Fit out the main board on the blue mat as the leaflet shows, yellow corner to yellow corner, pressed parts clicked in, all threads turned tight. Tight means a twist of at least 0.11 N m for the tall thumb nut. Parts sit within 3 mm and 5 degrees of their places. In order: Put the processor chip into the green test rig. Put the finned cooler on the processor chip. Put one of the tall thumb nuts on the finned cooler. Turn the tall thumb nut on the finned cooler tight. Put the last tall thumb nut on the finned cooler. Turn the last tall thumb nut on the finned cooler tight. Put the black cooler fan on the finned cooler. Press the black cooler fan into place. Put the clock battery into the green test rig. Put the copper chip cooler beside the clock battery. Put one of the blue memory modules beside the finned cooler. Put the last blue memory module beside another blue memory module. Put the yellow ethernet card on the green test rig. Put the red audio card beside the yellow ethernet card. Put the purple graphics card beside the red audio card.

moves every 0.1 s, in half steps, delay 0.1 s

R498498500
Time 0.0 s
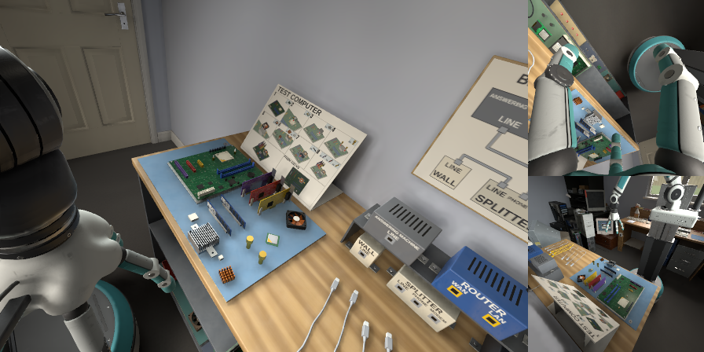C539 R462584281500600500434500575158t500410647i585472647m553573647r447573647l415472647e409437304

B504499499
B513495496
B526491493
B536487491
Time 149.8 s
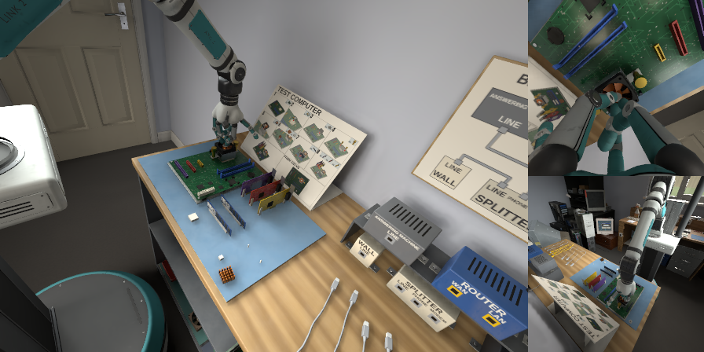C539 R487621444500600500439500580005t500490647i480507593m507509647r493509647l390464630e432497384

R499510496
R499516494m498499500r502499500
R499524494m497499500
R496528493m496499500r503499500
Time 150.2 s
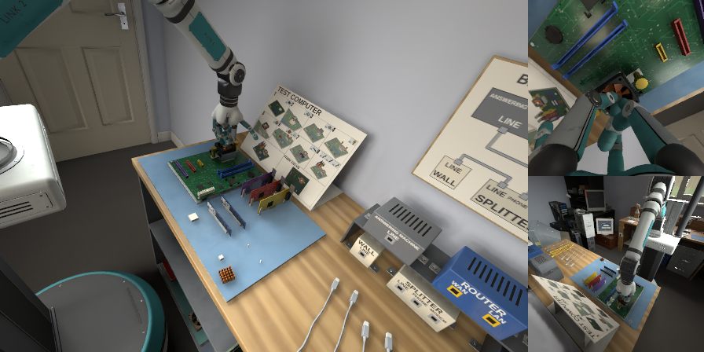C539 R487622444500600501439500580004t500490647i480507593m507508647r493508647l390464630e432497385

R496528493t500499500m495500499r504500499
R498526492m497500499
R500512492m497501500
R501498494
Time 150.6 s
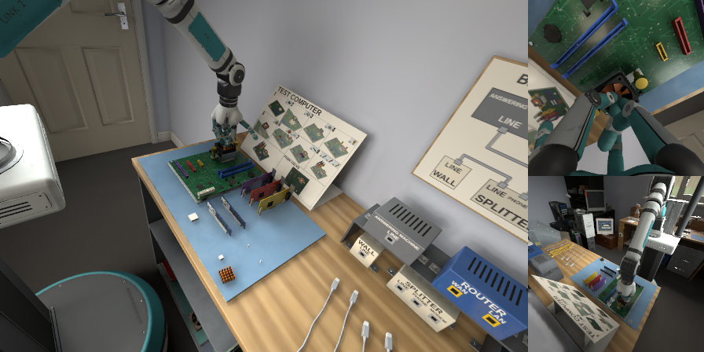C539 R487622444500600501439500580003t500490646i480507593m507507646r494507646l390464630e432497385

R501496496
R501496496t500501500
hold
hold
R500490498
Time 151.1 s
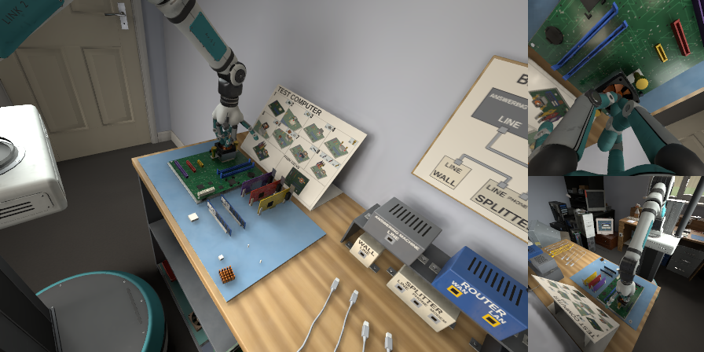C539 R487622444500600500439500580004t500490646i480507593m507508647r494508647l390464630e432497384

R500484498
R500486498t500499500
hold
hold
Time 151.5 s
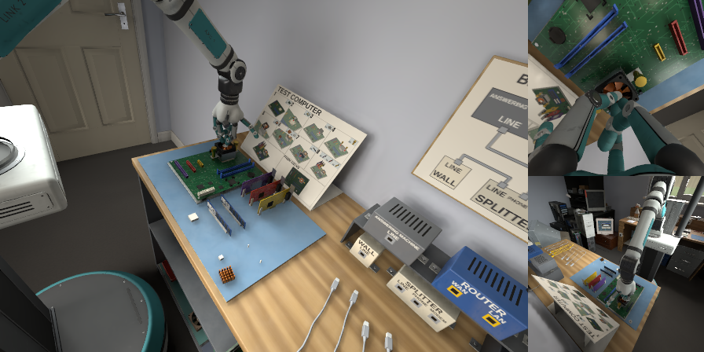C539 R487619444500600500439500580005t500490646i480507593m507508648r494508647l390464630e431496384

hold
Rt500496502i502499507m499503501r501503501
Rt500477507i523492539m511519506r489518506l498499499
Rt500455508i577475558m527539507r473539507
Rt500436501i620461535m538551502r462551502
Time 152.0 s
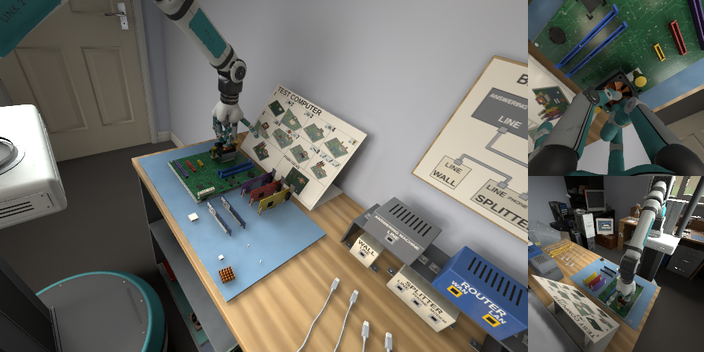C539 R487620444500600500439500580041t500469653i498501629m515523653r485523652l387463629e431496384

Rt500444495i614463502m535546496r464547496
Rt500461492m525533492r474533492
Rm513518493r486518493
Ri510497492
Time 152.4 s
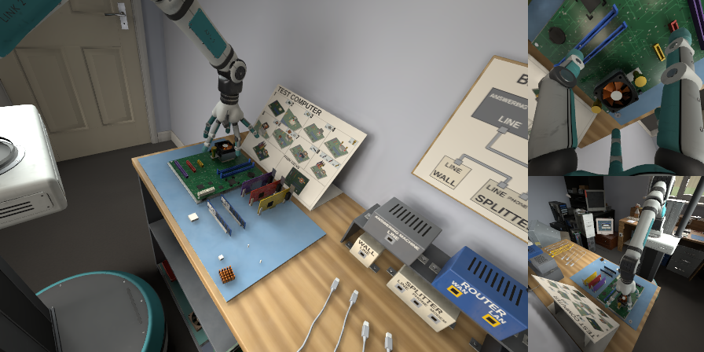C539 R487620444500600500439500580158t500410647i610464632m551571648r448571648l387463629e431496384

Rt500498499i504499496
R500496498t500508499m499499499r501499499
R498488500500504500500t500512500m497495500r504495500
R499482506500508500500t500512500m495493500r505493500
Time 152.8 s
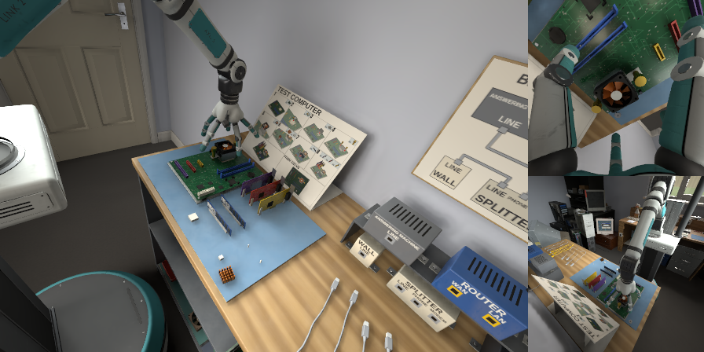C539 R487619444500600500440500580155t500417647i612464630m551570647r449570647l387463629e431496384

R498482511500510500500t500510500m494492500r506492500
R499484513500512500500t500507500m494492500r506492500
R499486513502514500500m494492500r507491500
R499488513502514500500t500504500m494492500r507491500
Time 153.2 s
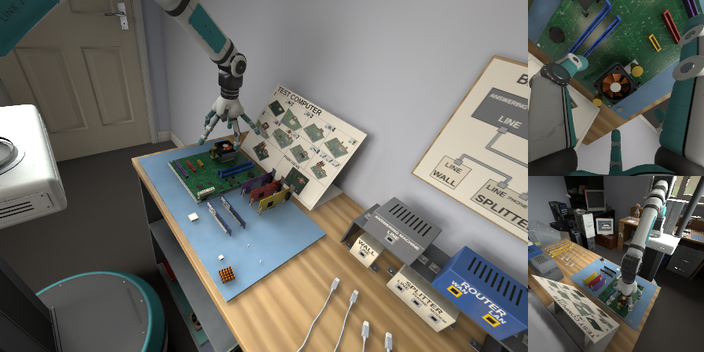C539 R487616447500600500448500585132t500427647i612464629m544560647r456560647l387463629e430495384

R499490515500514500500t500504500m494492500r507491500
R499492515500514500500t500506500m494492500r507491500
R499494515500514500500t500506500m494492500r507491500
R499494515500516502500t500507500m494491500r507490500
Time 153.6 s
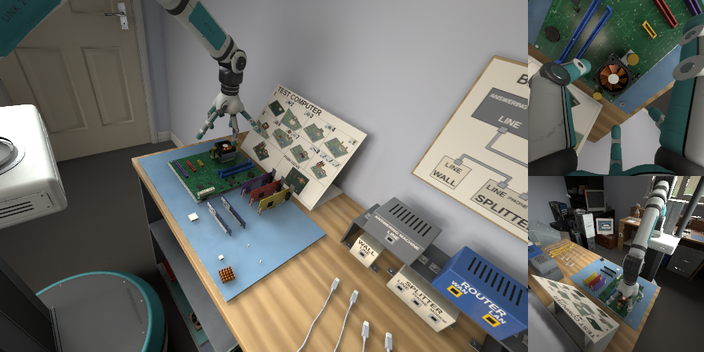C539 R486614451500600500457500590111t500433647i612464629m537551647r464550647l387463629e430497386

R499494515500516502500t500508500m494491500r507490500
R499494515500514500500t500508500m494491500r507490500
R497494517502514498500t500508500m493491500r507490500
R497496515502516500500t500508500m493491500r507490500
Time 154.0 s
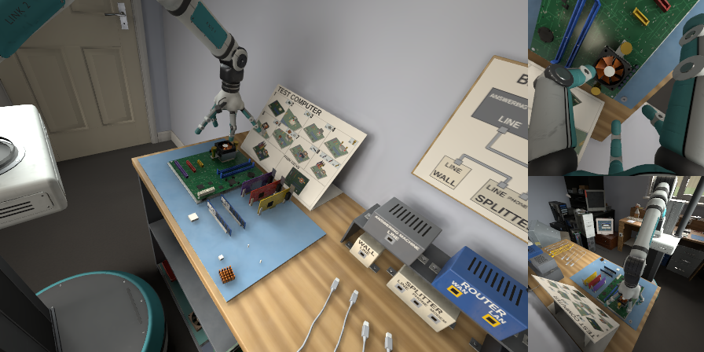C539 R486613455500600500467500595087t500443647i612464629m530541647r472538647l387463629e430498387

R499498515500516500500t500509500m493490500r507490500
R501498514500514500500t500510500m493490500r507490500
R499500515500514500500t500511500m493490500r507490500
R499500516500516500500t500511499m493490499r507490499
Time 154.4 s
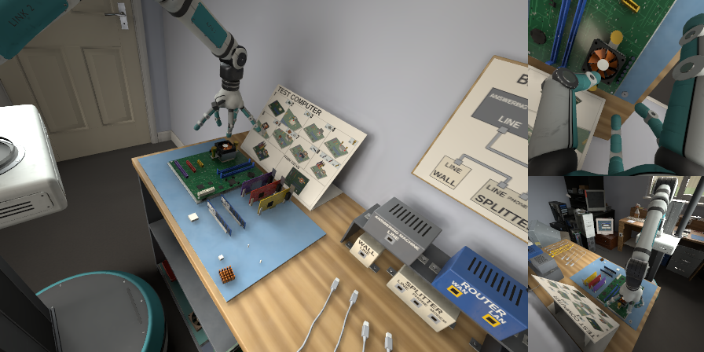C539 R486613458500600500478500598061t500454647i612464629m522530647r480527647l387463629e430500389

R497502515500516500500t500511499m493490499r507490499
R497502515502514500500t500511500m492490500r503495500
R499502515502514500500t500511500m497496500r503496500
R499504515500514500500t500511500m497496500r502497500
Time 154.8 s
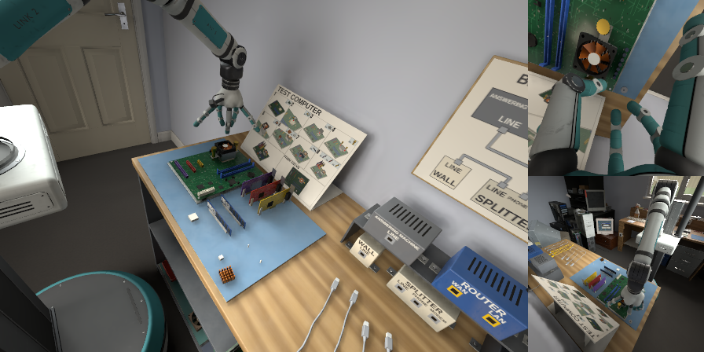C539 R486614462500600500490500599037t500468647i612464629m514519647r486519647l387463629e430502391

R499506515500514500500t500512500m498497499
R499508513500514500500t500502499m498497499r502498499
R499508513502514500500t500506496i497501503m494492496r505493496l503501503
R499510513500514500500t500502500i501500500m499499500r501499500l499500500
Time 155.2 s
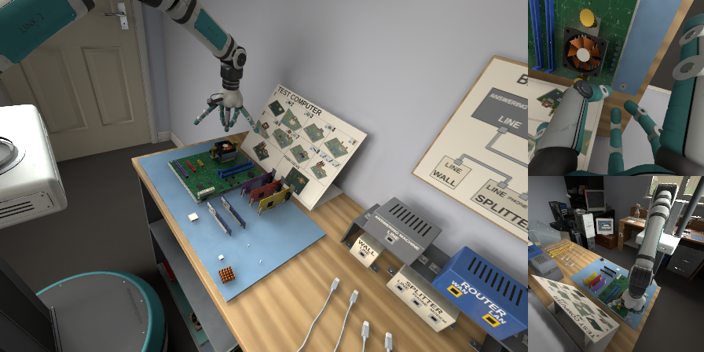C539 R485616466500600500500500600026t500476645i612464630m512516646r489516646l388463629e431505394

R499512513500512500500t500503499i500499500m499499499r501499499l500500501
R499512513500512500500t500508497i497501503m497495497r503496497l503501503
R498514511502512500500t500498501i500500499m501502501r499502501l500500499
R500514508502510500500t500500502l499500499
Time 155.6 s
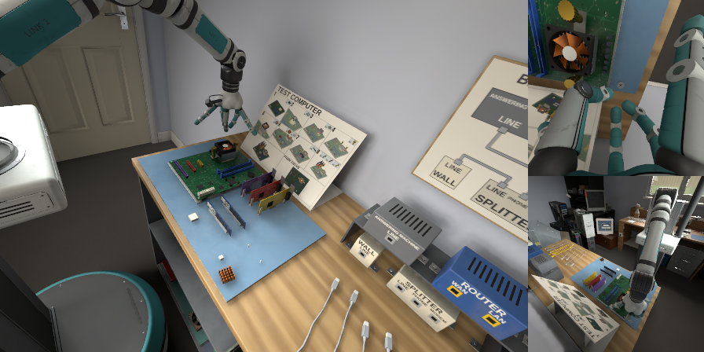C539 R485620469500600500510500600016t500483643i610464632m509512644r491512643l390464632e431509396

R499516506500508500500t500501500i501500499m499499500r501499500l498499498
R499518506500508500500t500513493i499500501m493491494r506491494l501500501
R499518506500508500500t500500501i504499496m501501501r499501501l497499497
R499518504502506500500t500501500i503499497m500499500r500499500l498499498
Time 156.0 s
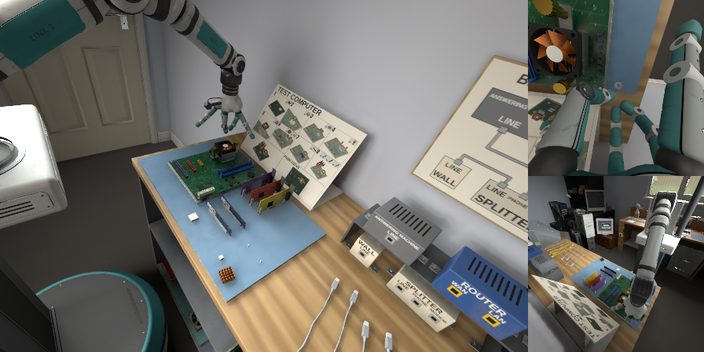C539 R485624471500600500516500599008t500488642i608465633m507510643r493509642l391464632e432512398

R498520502502506500500t500492505i504499496m505507504r496507504l496499496
R500518502t500496502i503499498m503504502
R500520502500504500500
R498520500i504499496
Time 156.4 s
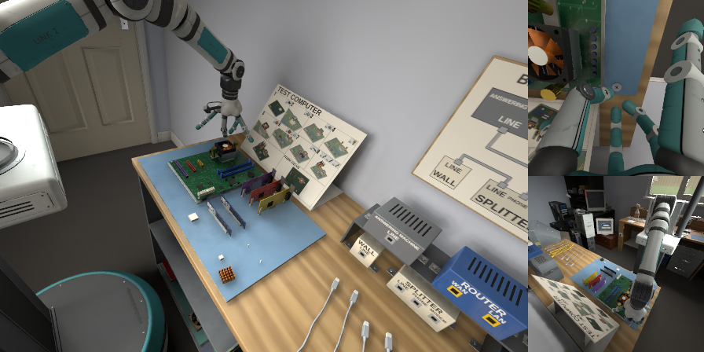C539 R485628472500600500519500598022t500480646i610464632m511515646r489516646l390464632e433515400

R498520500l496499496
R500518500
R500516498
R500512498l497499497
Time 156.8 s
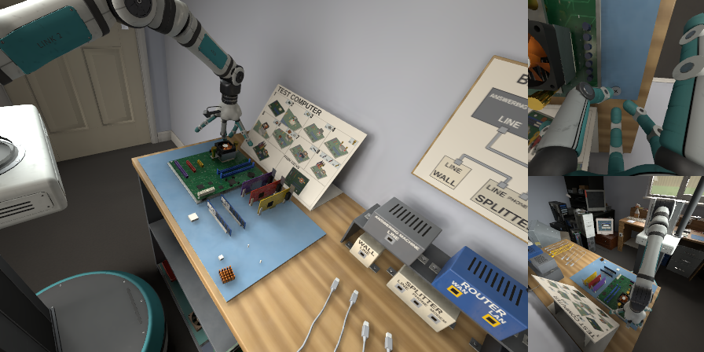C539 R485633472500600500519500598023t500480646i613464629m512516646r489516646l389464631e434518401

hold
R499498496500502500500
R499496496
hold
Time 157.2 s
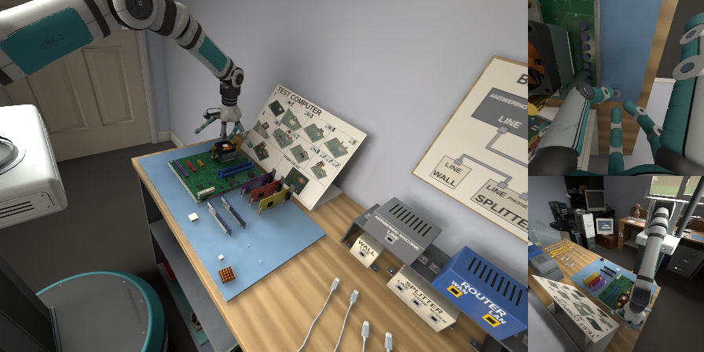C539 R485634472500600500520500598023t500480646i613464629m512516646r489516646l388464630e434519401

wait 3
R500500498
R500504498
R500508498
R502510498
R501510496
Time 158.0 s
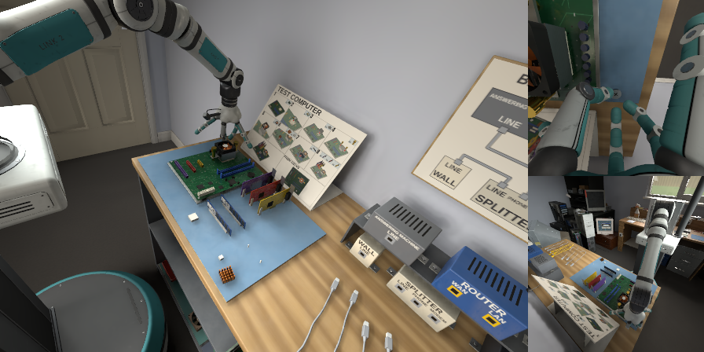C539 R485635472500600500520500598023t500480646i613464629m512516646r489516646l388464630e434520401

R499508496
R500508498
R500508498
R500508498
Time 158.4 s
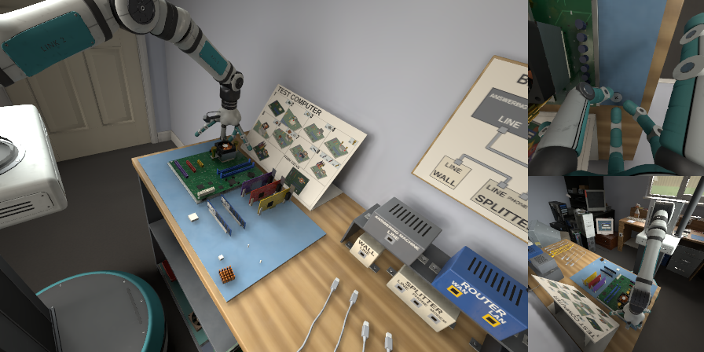C539 R485638472500600500520500598023t500480646i613464629m512516646r489516646l388464630e434521402

R500508498
hold
hold
hold
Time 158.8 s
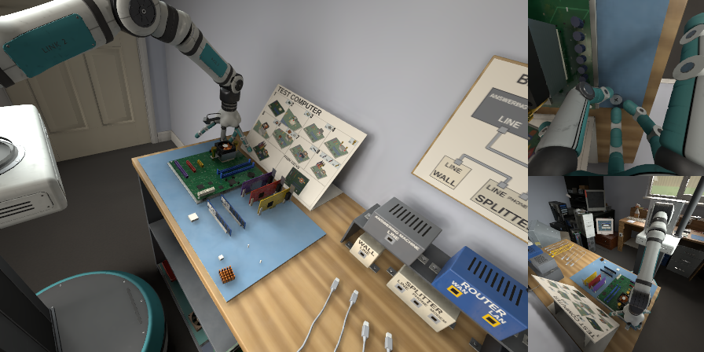C539 R485639472500600500520500598023t500480646i613464629m512516646r489516646l388464630e434522402

Rt500502500m499499500r500499500l499499499
Rt500504500m497497500r502497500
Rt500505500
Rt500505500m497496500r502496500
Rt500506499m497496500r503496500
Rt500506499m497496500
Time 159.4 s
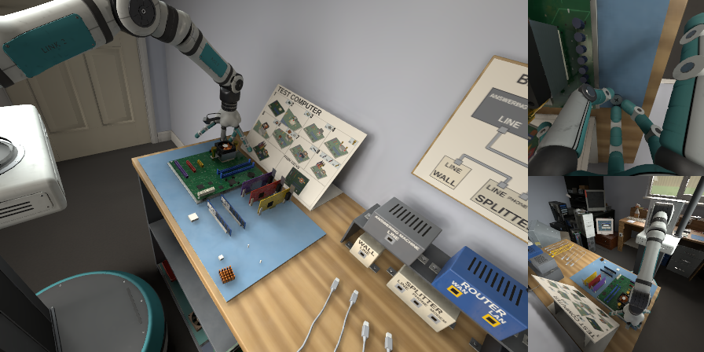C539 R485639472500600500520500598015t500483647i613464629m508512647r491512646l388463630e434522402

Rt500504499m499498500
Rt500506497i498500502m497496498r503497498l501501501
Rt500506496i496501504m497496497r503496497l502501502
Rt500506497i495501504
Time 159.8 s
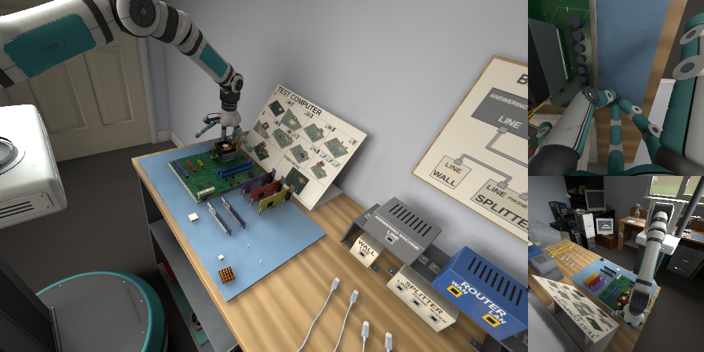C539 R485639472500600500520500598007t500489645i612464630m507509646r493510646l389464631e434522402

Rl502501502
Rt500505498i498501502m497496498r503497498l502501502
Rt500505497i496501503m496496498r503497498l502501502
R499500496t500506497m496495497r504496498l502501502
R499496496t500507496i497501502r504495497
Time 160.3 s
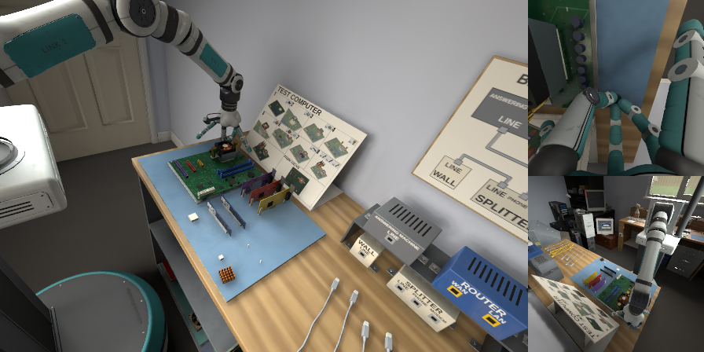C539 R485639472500600500520500598005t500489645i606466635m507508646r493508645l391465633e434522402

R499490496t500508496i496501503m495494496l502500502
R499484496t500509495i496501503r505494496
R500482498i495502503m494493495r505494495l502500502
Rt500510494i496502503r506493495l502501502
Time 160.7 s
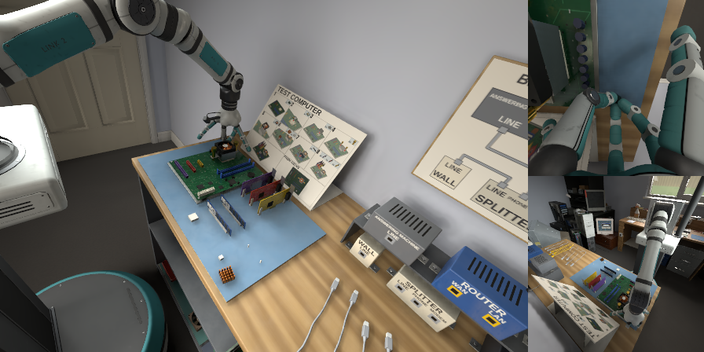C539 R485637472500600500520500598005t500490645i602467638m507508646r493509646l393465635e434520401

Rt500511493i496502503m493492494r506492494l503501502
Ri495502503m493491493l503501502
Rt500512492r507491493l503501502
R499492496t500513492i495501502m492490493l506502504
